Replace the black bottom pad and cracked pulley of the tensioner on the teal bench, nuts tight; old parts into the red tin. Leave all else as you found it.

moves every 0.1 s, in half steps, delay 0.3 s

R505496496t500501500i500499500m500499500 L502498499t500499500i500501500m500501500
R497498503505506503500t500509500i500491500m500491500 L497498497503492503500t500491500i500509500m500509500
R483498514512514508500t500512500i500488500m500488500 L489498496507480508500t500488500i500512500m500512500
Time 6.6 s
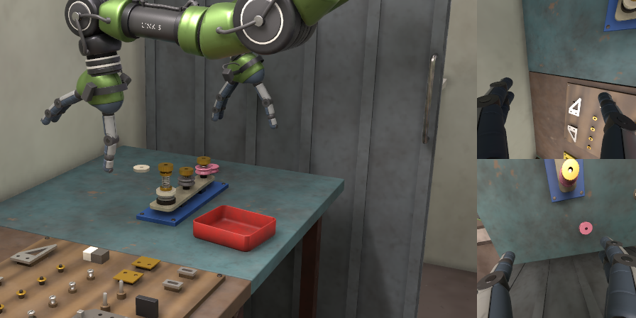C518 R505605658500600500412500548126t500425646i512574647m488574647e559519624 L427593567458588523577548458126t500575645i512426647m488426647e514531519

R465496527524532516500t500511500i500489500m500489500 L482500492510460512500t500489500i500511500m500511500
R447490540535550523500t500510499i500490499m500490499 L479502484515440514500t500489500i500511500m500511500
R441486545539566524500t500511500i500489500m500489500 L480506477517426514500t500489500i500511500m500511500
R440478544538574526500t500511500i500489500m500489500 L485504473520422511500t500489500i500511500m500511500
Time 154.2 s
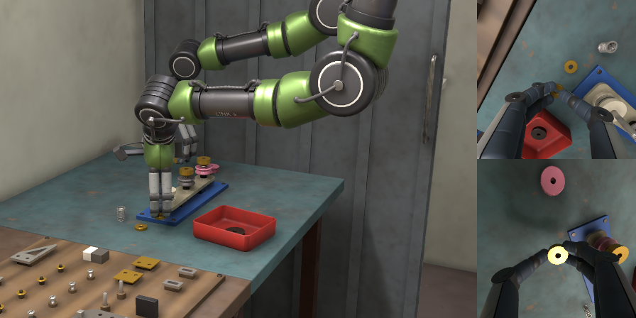C518 R466627651513599489576483437019t500481644i512517645m488518645e551538626 L463626574500600500486500599004t500512645i512491647m488489647e542553519

L503430592
L504466581
L504496563
L503510534
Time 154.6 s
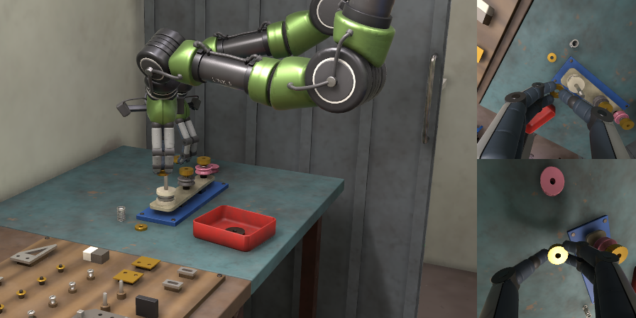C518 R466627651513599489576483437019t500481644i512517645m488518645e551538626 L464608585500600500486500599004t500512645i512491647m488489647e541553522

Ri500479491
L503502503
hold
hold
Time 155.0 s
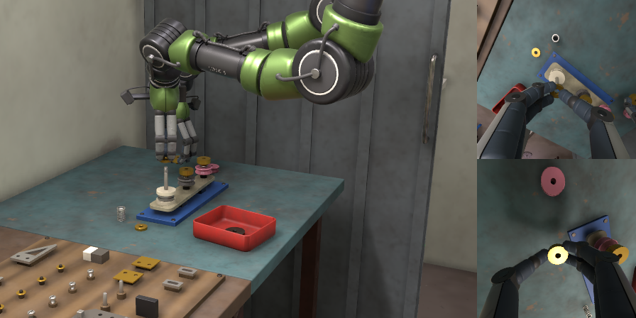C518 R466627651513599489576483437019t500481644i512517645m488518645e551538625 L464607595500600500485500599004t500512645i512491647m488489647e537551527

hold
hold
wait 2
L502504496
L502508493
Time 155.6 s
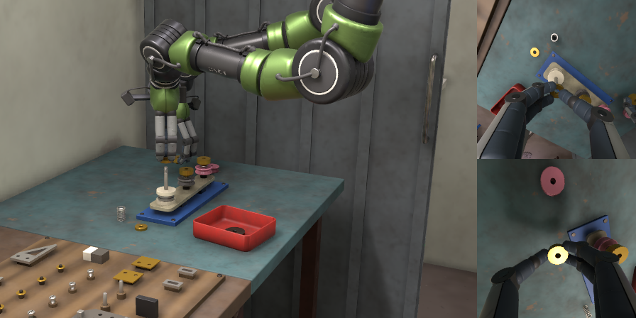C518 R466627651513599489576483437019t500481644i512517645m488518645e551538626 L464607596500600500486500599004t500512645i512491647m488489647e537551527

L502512493
L502512496
L502512499
L502512499
L503508500
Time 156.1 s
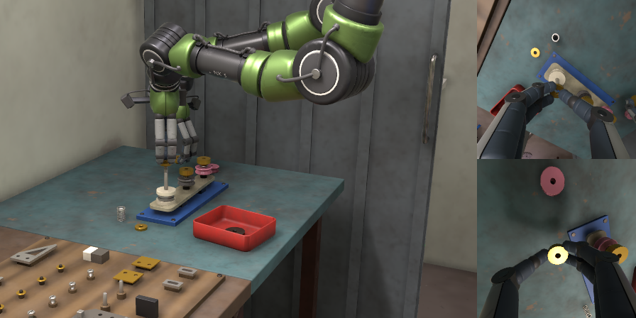C518 R466627651513599489576483437019t500481644i512517645m488518645e551538626 L464609595500600500486500599004t500512645i512491647m488489647e537551527

hold
hold
hold
hold
